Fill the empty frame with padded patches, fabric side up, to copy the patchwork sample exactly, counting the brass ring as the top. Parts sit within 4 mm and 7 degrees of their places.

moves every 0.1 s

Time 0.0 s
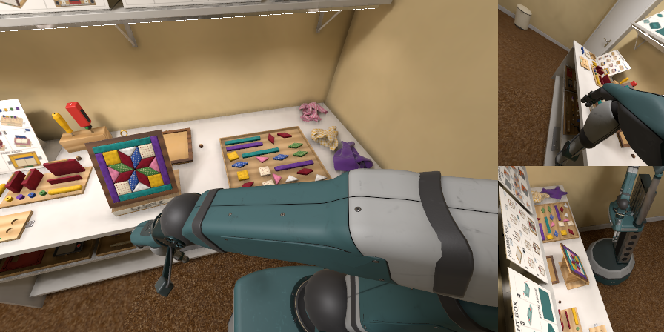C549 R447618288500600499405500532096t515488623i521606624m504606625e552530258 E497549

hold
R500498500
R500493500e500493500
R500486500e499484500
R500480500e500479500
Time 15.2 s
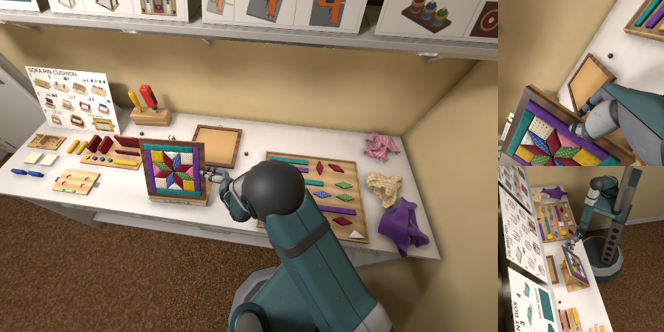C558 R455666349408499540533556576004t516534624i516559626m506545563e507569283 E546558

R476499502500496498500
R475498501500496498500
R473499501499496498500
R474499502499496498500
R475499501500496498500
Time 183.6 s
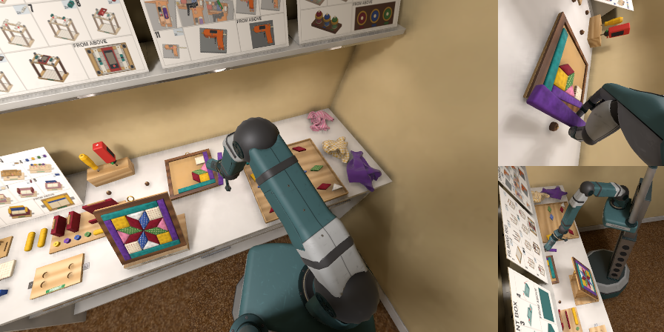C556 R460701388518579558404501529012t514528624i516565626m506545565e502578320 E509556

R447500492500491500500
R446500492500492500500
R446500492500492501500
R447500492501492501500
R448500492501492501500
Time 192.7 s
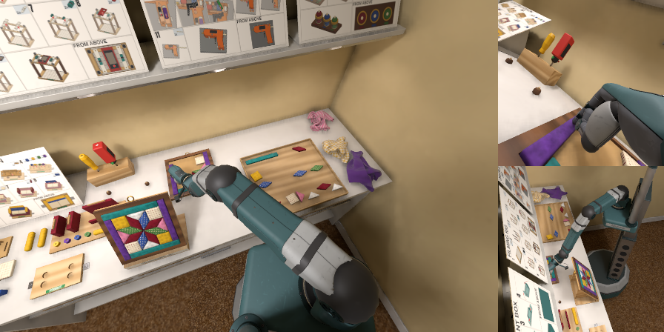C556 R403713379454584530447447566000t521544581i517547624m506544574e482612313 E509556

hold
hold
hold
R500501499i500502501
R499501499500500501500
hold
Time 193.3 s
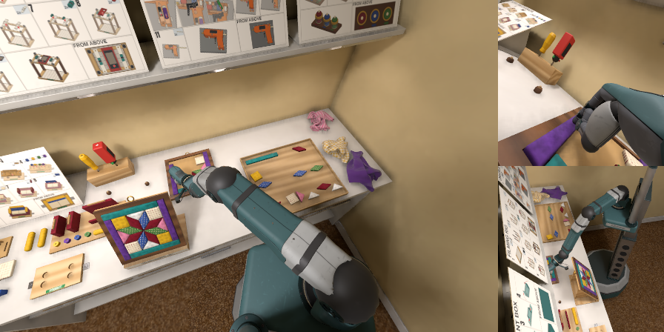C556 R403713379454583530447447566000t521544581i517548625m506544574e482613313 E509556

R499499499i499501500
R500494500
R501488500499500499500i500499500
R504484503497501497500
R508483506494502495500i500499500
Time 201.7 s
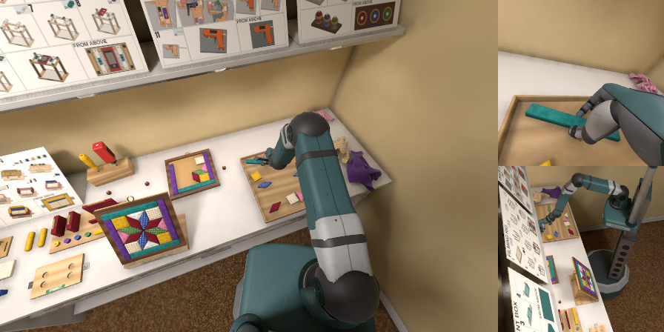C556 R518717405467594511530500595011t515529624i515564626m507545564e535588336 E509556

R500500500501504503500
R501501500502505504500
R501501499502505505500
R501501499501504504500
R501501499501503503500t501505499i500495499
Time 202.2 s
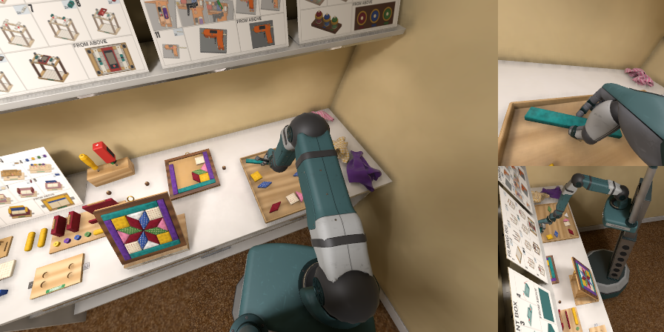C556 R518717405461591516538500593011t514529624i515564626m507545564e535589336 E509556

R500500499501502502500t500502500i500498500
R500500500t500499500i500501500
Rt500497500i500503500
Rt501496500i500503500
hold
hold
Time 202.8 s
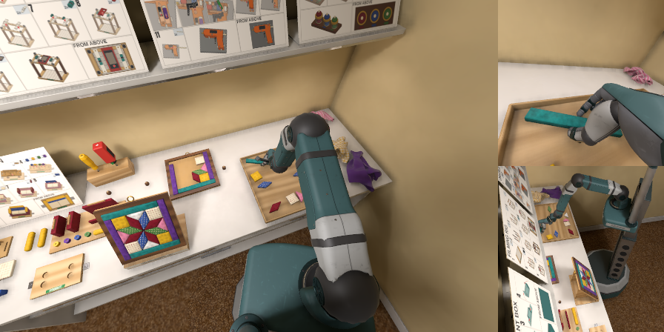C556 R518717405460590517539500592016t515525624i515568626m507545564e535589336 E509556

Rt500498500
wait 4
R501499500t500505500i500493499m499499510
R501499500500499499500
Rt500505500i500494500
Rt500502500i500498500
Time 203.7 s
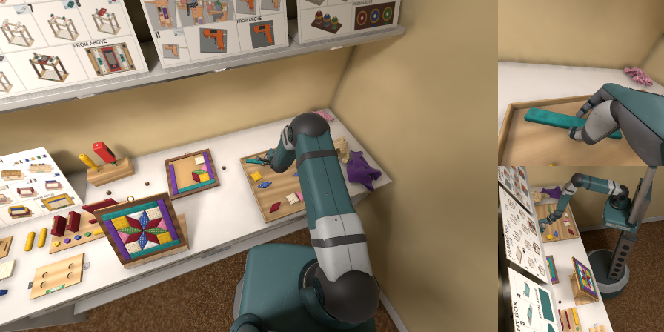C556 R519717405461590517538499592012t515527625i515564626m506544573e535589336 E509556

Rt501505498i501494498m500500499
Rt501506498m500500497
Rt500508498i501492498
Rm500500497
Rm500500497
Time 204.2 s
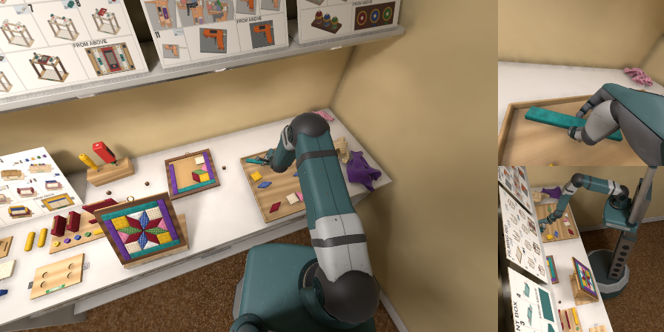C556 R519717405461590517538499592011t515527624i515562625m506544571e535589336 E509556

Rm500500497
hold
R500499500m500500497
R500492500
R500484500m500500497
R498475500
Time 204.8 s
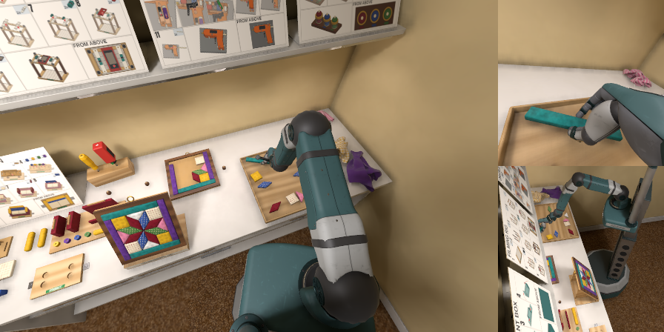C556 R519713405461590517538499592011t515527624i515562626m506544566e535586335 E509556

R496471500
R497480500
R498493500499500500500
R499500500
hold
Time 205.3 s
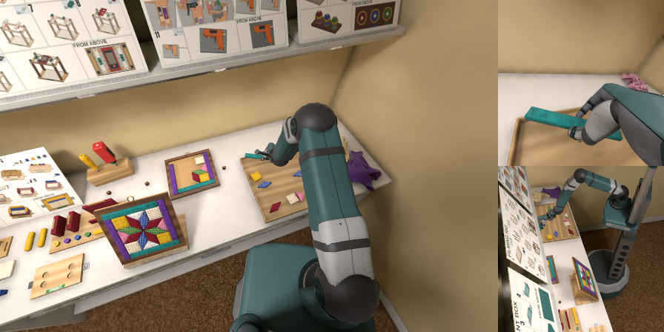C556 R517705405460590516538500593011t515527624i515562626m506544565e535579333 E509556

hold
R500499500e500500498
Re501501496
Re501502495
Re501502495
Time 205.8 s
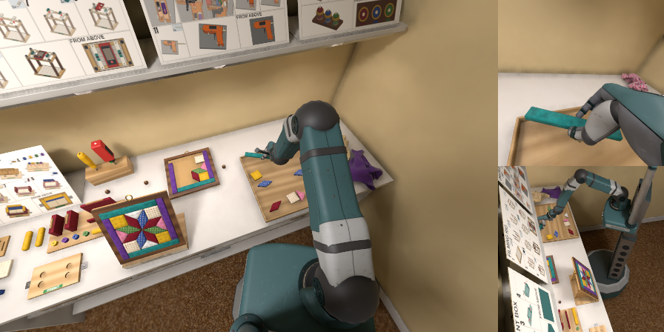C556 R517702405460590516538500593011t515527624i515562626m506544565e535576332 E509556

Re501502495
R500500500e501503495
hold
hold
hold
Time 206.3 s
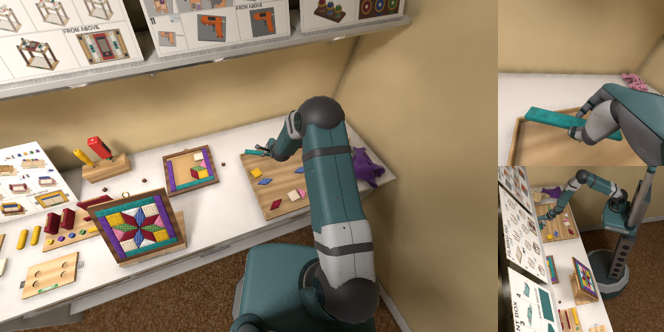C556 R517697405460590516538500592011t515527624i515562626m506544565e535572330 E509556

hold
hold
R481491501501497500500
R461484502501493501500
R450487502501492501500
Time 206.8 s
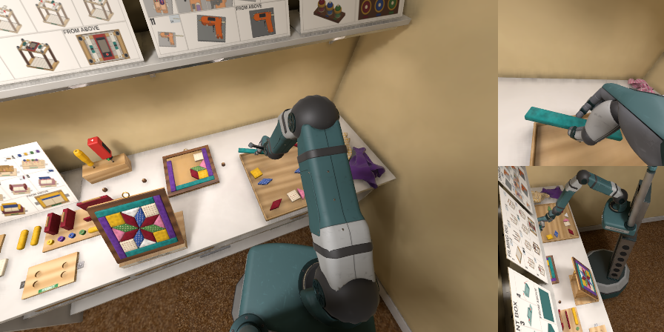C556 R507693406459590514532499595011t515527624i515562626m506544565e532570328 E509556

R446494502500491501500
R444498503500491501500
R443500503500491501500
R443500503500492501500
R443499502500492501500
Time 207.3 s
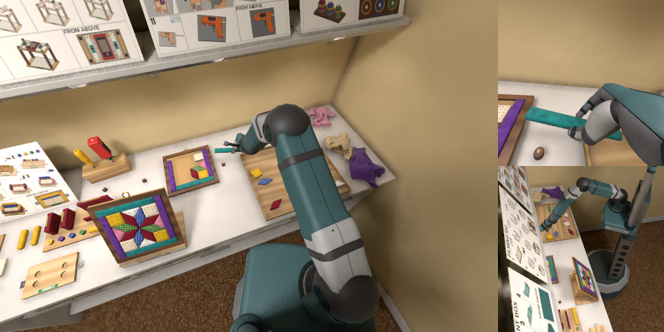C556 R477692408456590507516500599011t515527624i515562626m506544565e518575327 E509556

R444499502501492501500
R444500502501492501500
R444500502500493501500
R444500503500494502500
R444500503500494502500
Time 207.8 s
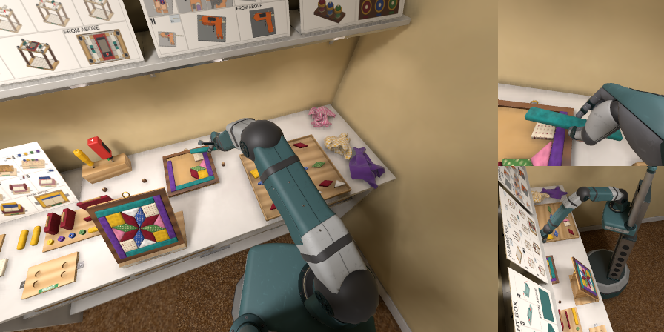C556 R446692410454589501503500600011t515527624i515562626m506544565e506584325 E509556

R444500502500494501500
R447500502501494501500
R451502502501495501500
R457506502500496501500
R464510502500497501500
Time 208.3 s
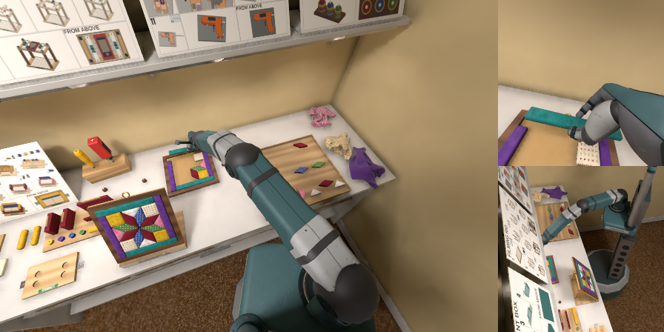C556 R419694411453588496492501600011t515527624i515562626m506544565e495602323 E509556

R474514502501497501500
R484517501
R492516500
R497513500
R500507501
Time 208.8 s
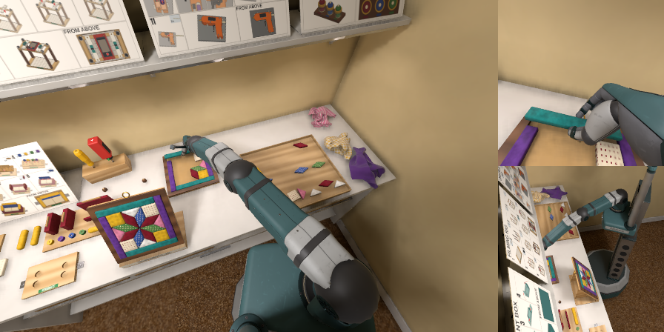C556 R413702411453588495490500600011t515527624i515562626m506544565e493618322 E509556

hold
hold
hold
R501504500
R501507500500501501500
R501508500
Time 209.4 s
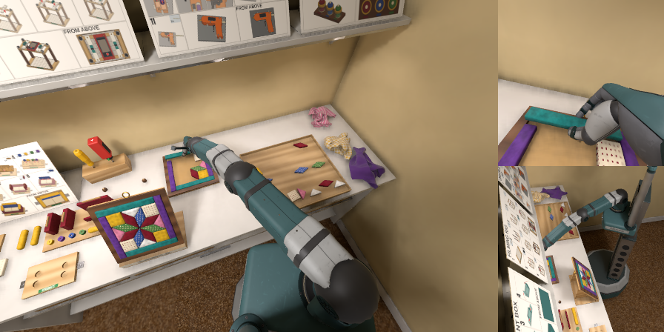C556 R413703411452588496491500600011t515527624i515562626m506544565e493621322 E509556

R500507500
R500504500
hold
hold
Rt501506499i501495498
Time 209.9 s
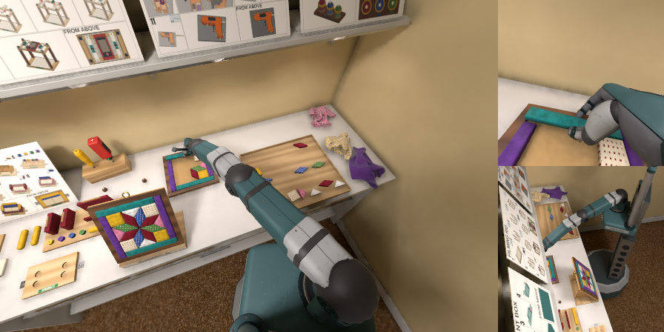C556 R413705411452587496491500600011t515527624i515562626m506544565e493623322 E509556

Rt500502500i500498500
Rt500499500i500501500
Rt500497500i500503500
Rt500496500i500504500
hold
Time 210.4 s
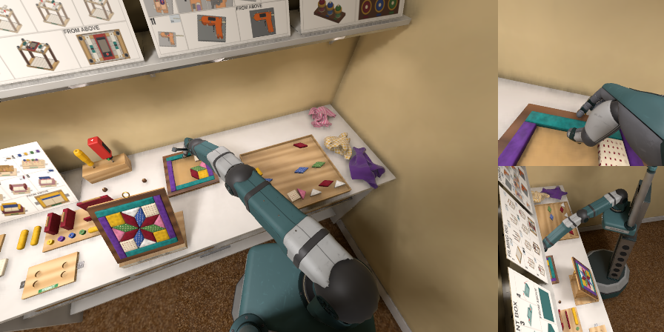C556 R413705411452587496491500600017t515524624i515566626m506544565e493623322 E509556

Rt500500499i500504500m500500502
Rt500501500
Rm500499507
hold
Rm500501504
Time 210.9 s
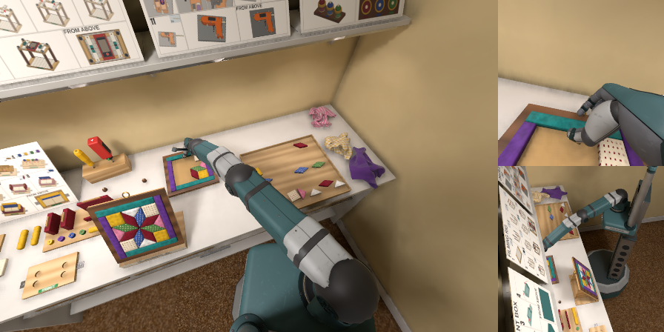C556 R413705411452587496491500600017t515524624i515570626m506543571e493623322 E509556

Rm500500502
Rm500500502
R500499500t500495500i500504500m500500502
R501492500
R503485499m500500501
R511479498500500499500
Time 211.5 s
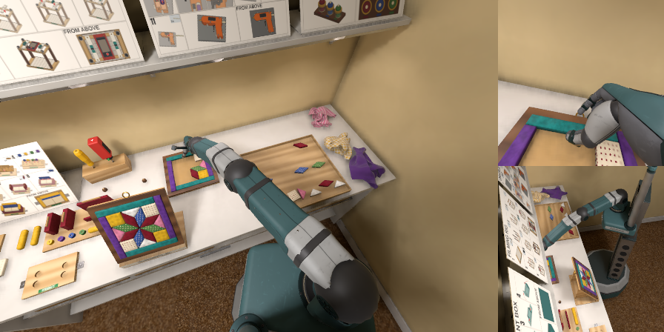C556 R414701411452588496491499600024t515520624i515574626m506543574e493618322 E509556

R522478496500500497500
R535483495500500496500
R544489493500500495500
R550494492500500494500
R553497491500500493500
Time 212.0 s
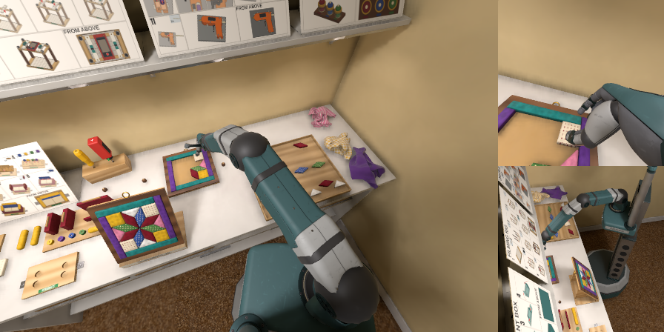C556 R436694407459591497492499600024t515520624i515574626m506543574e499593324 E509556

R554499492500500493500
R555500492500500493500
R555500492500501494500
R555500492500501494500
R555501492500501493500
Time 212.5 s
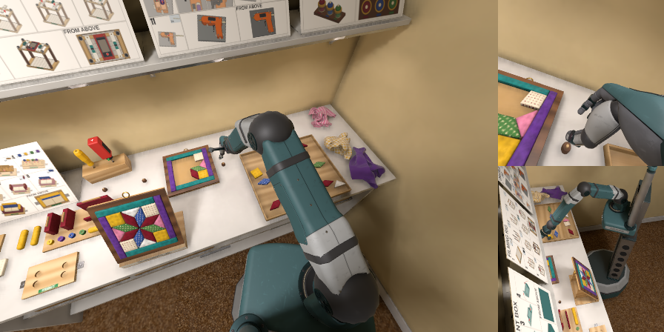C556 R463694403469595499493499600024t515520624i515574626m506543574e510578325 E509556

R555501493500501493500
R555500493500501493500
R555500493500501493500
R555500492500501493500
R555500492500502494500
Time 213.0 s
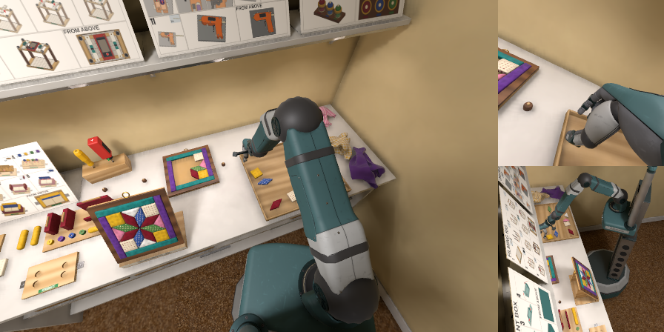C556 R496694398481598500495499600024t515520624i515574626m506543574e523569325 E509556

R555500493500502494500
R555500493500502493500
R556500492499502493500
R555500492500502493500
R555500493500502494500
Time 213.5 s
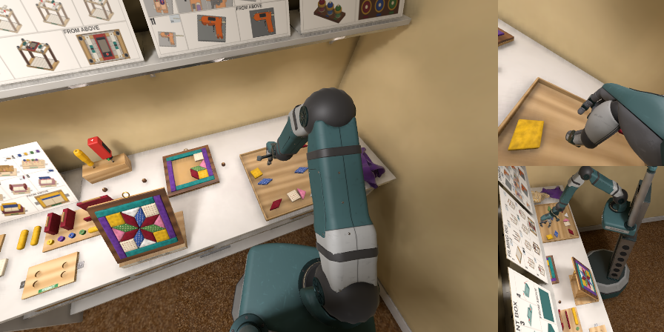C556 R525694393493600501499499600024t515520624i515574626m506543574e536564325 E509556

R556500492500503494500
R556500492500503494500
R555500492499503494500
R551502493499502494500
R546505493500502494500
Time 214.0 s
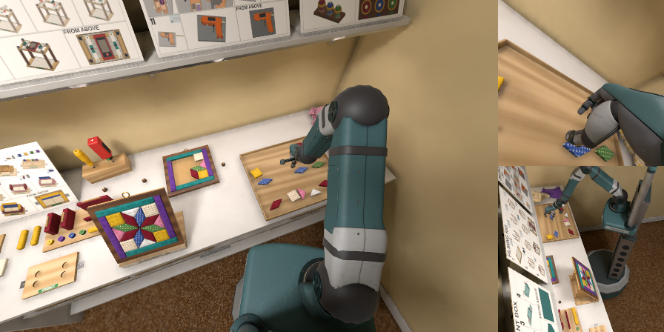C556 R553695389504600500504500600024t515520624i515574626m506543574e550562324 E509556

R539509494500502495500
R532512496500502497500
R522515497500502498500
R513516498
R506510499500500499500
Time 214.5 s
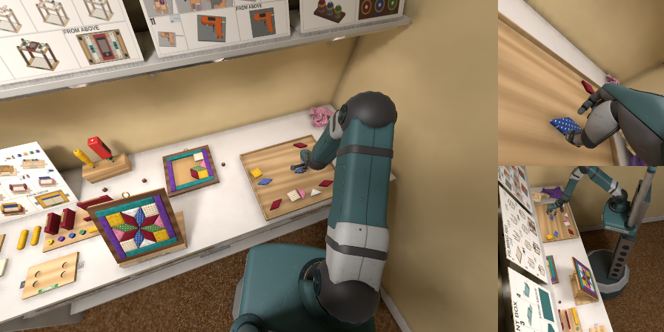C556 R566702387508600500507500600024t515520624i515574626m506543574e557567326 E509556

hold
hold
hold
hold
R500506501
R499512501500499500500
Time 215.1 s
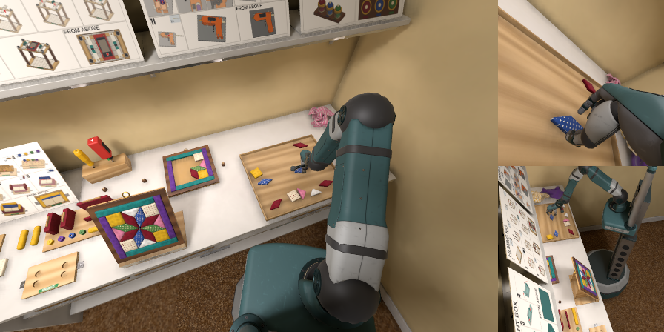C556 R566704387509600500506500600024t515520624i515574626m506543574e558568327 E509556

R499514500
R499512500
R500507500500500500500
hold
hold
Rt500506500i500494500
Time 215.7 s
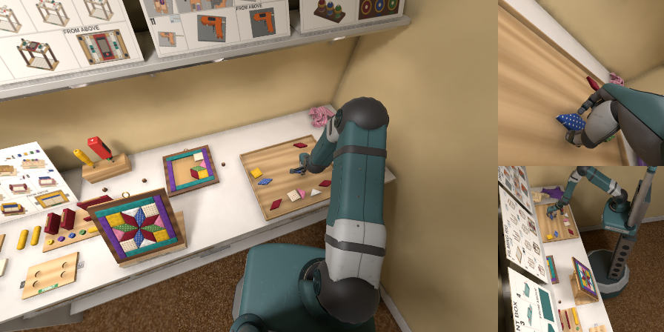C556 R566708387509600500506500600024t515520624i515574626m506543574e558572329 E509556

hold
Rt500506500i500494500
Rt501500500i500498500
Rt500504499i500494498m500500499
Rt500505499i500493498m500500497
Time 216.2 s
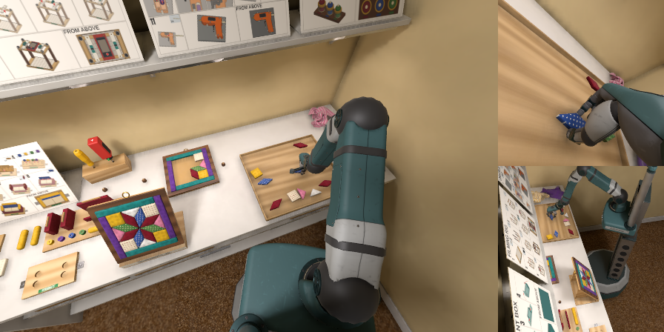C556 R566708387509600500506500600018t515523624i515568626m506543574e558572329 E509556

R500499500t500507499
R500493500m500500497
R499485500i501495499m500500497
R495478500500499500500t500506499m500500497
R488474500500497500500
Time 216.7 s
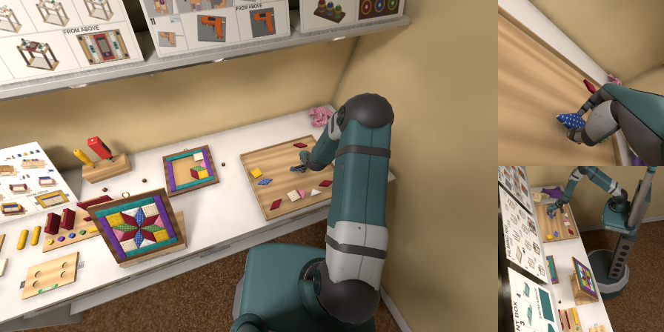C556 R565702387509600500505500600017t515524625i515568625m506543569e557568327 E509556

R475477501500494500500m500501498
R461483503500492500500
R452490504500490500500
R447496504499489500500
R446499504499489500500
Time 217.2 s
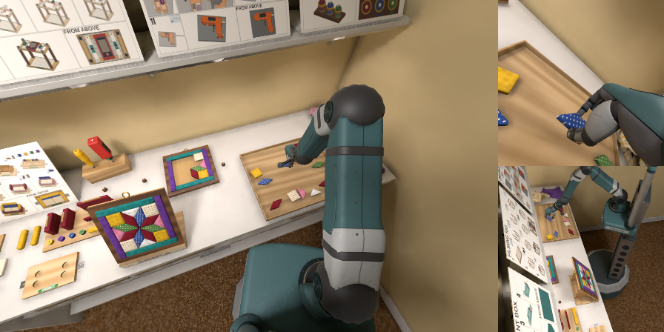C556 R544694389509600501489500599017t515524625i515568625m506544567e546561324 E509556

R445499504500489500500
R444500503500489500500
R444500503500489500500
R444500504500489501500
R444500504500490501500
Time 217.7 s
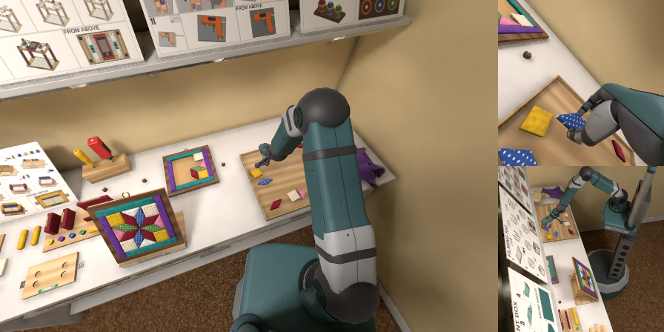C556 R515694391509600503469500595017t515524625i515568625m506544567e531563324 E509556

R444500503500490501500
R445500502500490500500
R445499503501490500500
R445500503501491501500
R445500503500491501500
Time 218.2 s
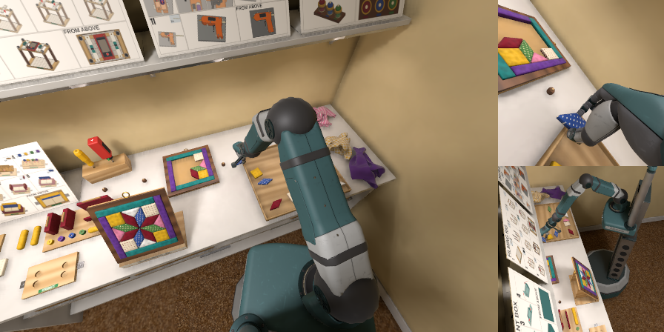C556 R486694394508600504452500587017t515524625i515568625m506544567e518568323 E509556

R445499503500491500500
R445500502500492500500
R446500503500492501500
R446499503501492501500
R446499503501493501500
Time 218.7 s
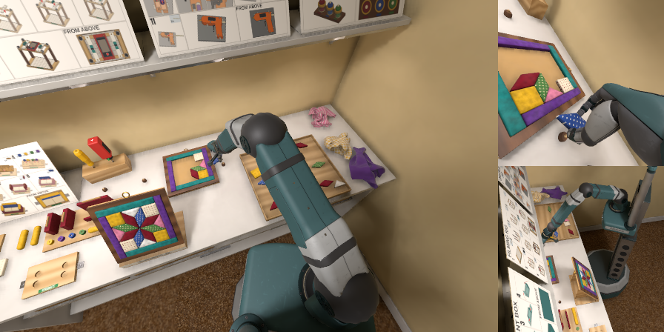C556 R460694396508600505439500580017t515524625i515568625m506544567e505577322 E509556

R446500503500493501500
R446501503500493500500
R448502502500494500500
R452504502500494501500
R459509502501495501500
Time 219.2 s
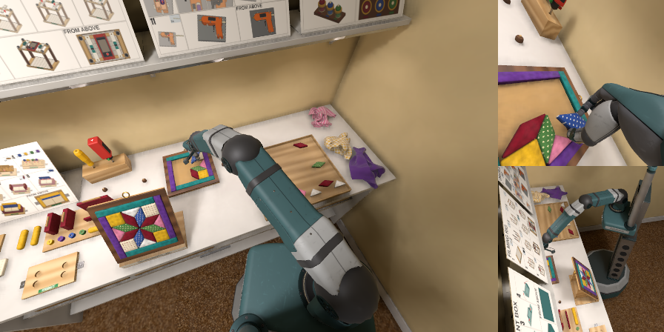C556 R429695398507600506429501571017t515524625i515568625m506544567e494593320 E509556

R466514502501496501500
R479519501
R490522500
R497520500
R499515500501499500500
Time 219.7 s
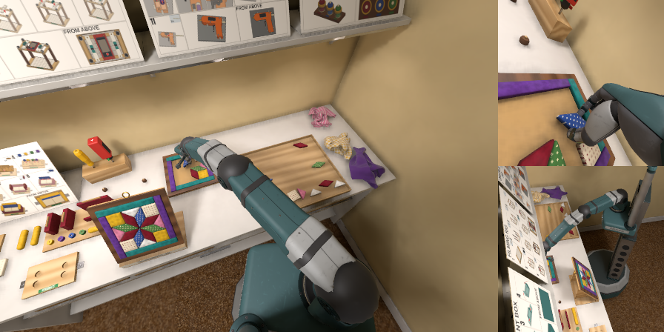C556 R419705399506600506427500568017t515524625i515568625m506544567e490610320 E509556

R501508500502497499500
R502502499503495498500
R503500499505492497500
R503500499506490496500
R504501499507490495500
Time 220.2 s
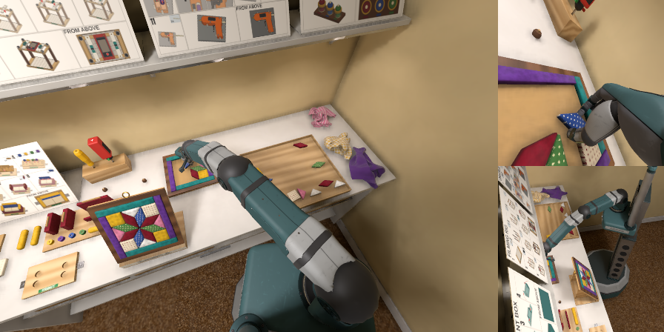C556 R420707399510598515419499559017t515524625i515568625m506544567e489610320 E509556

R505501499507489495500
R505500499507490495500
R504500500506492496500
R503501500505493497500
R503501499505495498500
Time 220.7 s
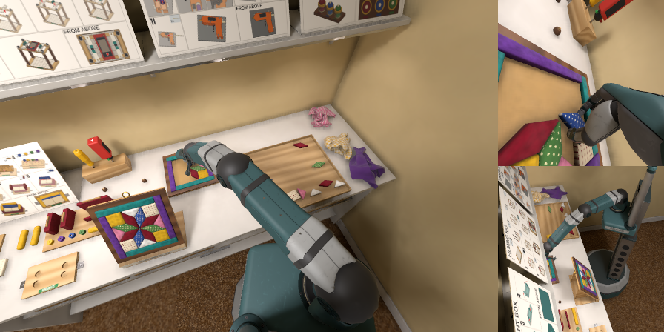C556 R422707399514595529410500544017t515524624i515568625m506544567e489606320 E509556

R502500499503497499500
hold
hold
R502500502
R504500504500501500500
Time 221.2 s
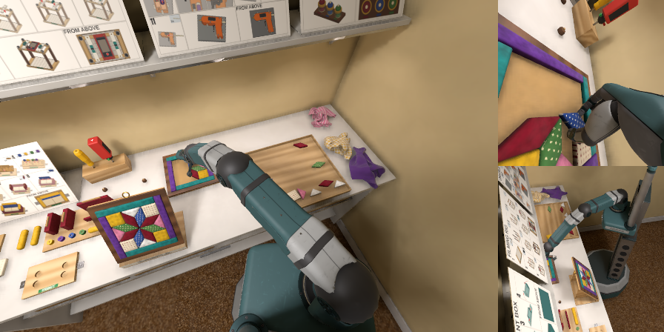C556 R423707400514594531409500542017t515524624i515568625m506544567e490605320 E509556

hold
hold
hold
Rt500503500i500497500
Rt501500500i500499500
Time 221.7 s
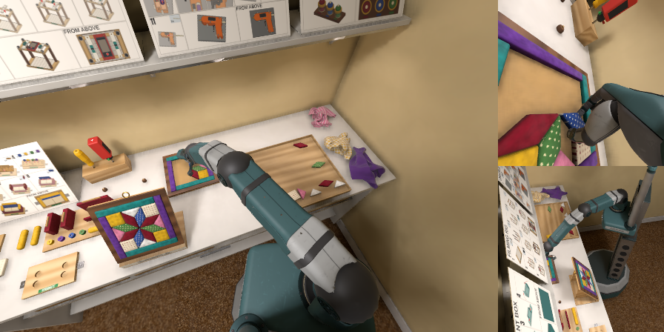C556 R423707400514594531410500543018t515524625i515569626m506544567e490606320 E509556

Rt500498500i500502500
Rt500496500i500504500
Rt500496500i500504500
R500500501m500500502
Rt500499500m500499504
Ri500501500m500499505
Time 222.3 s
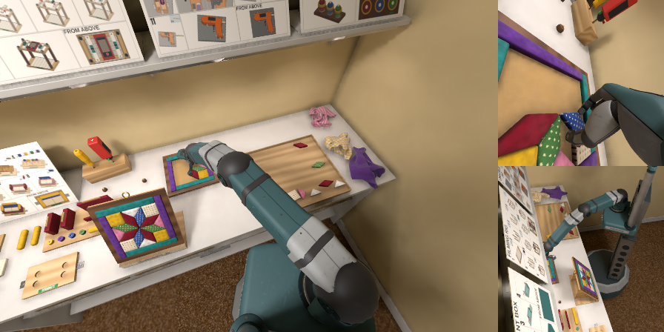C556 R423707400515594531410500543024t515519625i515573626m506544568e490606320 E509556

Rm500500504
Rm500500503
hold
hold
R500492500m500500501
R502484499t500499500i500501500
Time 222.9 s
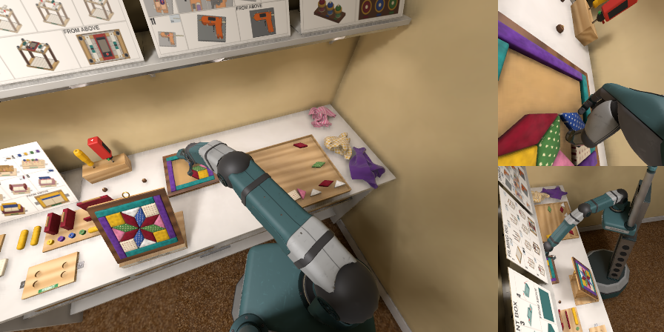C556 R423706400515594531410500543024t515519625i515574626m507543574e490605320 E509556

R508477497499502500500
R515475496497505501500
R527478493495509503500
R539485490493513504500
R544492488492515505500
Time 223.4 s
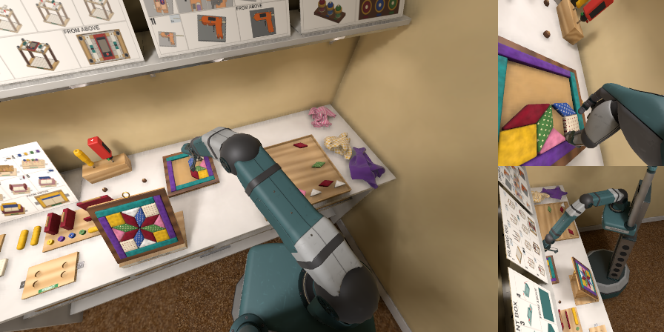C556 R434695397514596523416499554026t515519625i515575626m507543574e495587319 E509556

R546496488492516505500
R545499489492517505500
R545500489492517505500
R545500489493517506500
R544500489494517506500
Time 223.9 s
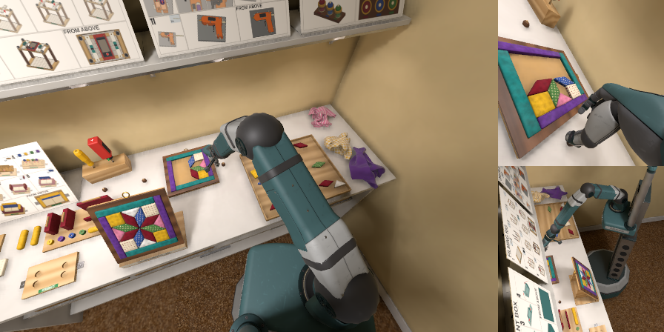C556 R458694389507600507437499577026t515519625i515575626m507543574e505573319 E509556

R543500490495517506500
R542500490496517507500
R541500489496517507500
R541500489496517507500
R542501489497517507500
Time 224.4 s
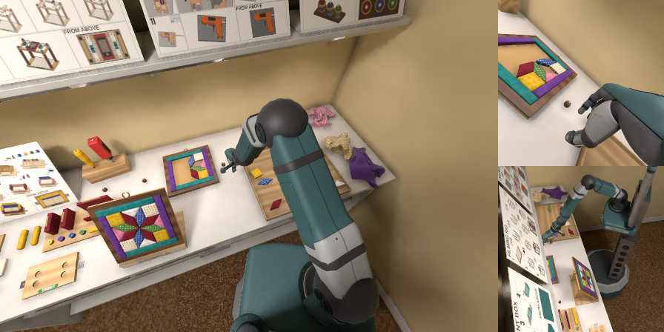C556 R480694383494600499465499594026t515519625i515575626m507543574e515565319 E509556

R542501489497517507500
R541501489498517507500
R540500489499516507500
R540501489499517507500
R539502489499516507500
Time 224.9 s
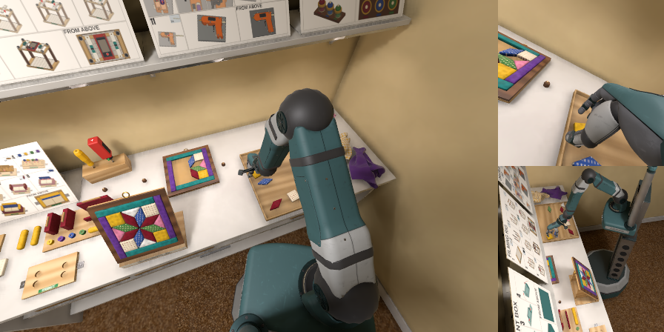C556 R501694376479598500497499600026t515519625i515575626m507543574e525561320 E509556

R536504490500515506500
R533506490500514506500
R529508491500512505500
R525511493501510504500
R518515495501507503500
